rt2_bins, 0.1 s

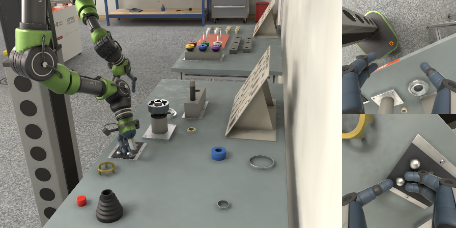R 227 -126 5, 0 0 -100, -52 85 -1, 20, tips 0 -19 128, 12 18 130, -12 18 130. L 135 260 101, 0 0 -100, 65 76 0, 87, tips 0 53 145, 12 -51 147, -12 -51 147. Base. Camera 524 -1303 706, -11 91 -41, 99 10 -5

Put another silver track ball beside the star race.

0 128 128 128 128 128 128 226 128 130 128 128 126 128 128 126 128 128 128 128 128 128 128 78 128 128 128 128 128 128 128 128 128 128 128 128
